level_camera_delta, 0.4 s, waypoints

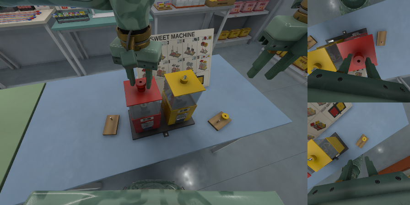R 290 197 240, 0 100 1, 99 0 -13, 36. L -40 243 252, 0 100 0, -97 0 24, 41. Base. Head 0 54. Camera 500, 0 81 59, 100 0 0

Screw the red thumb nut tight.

R500500500 L499502500500404499505 B500500500
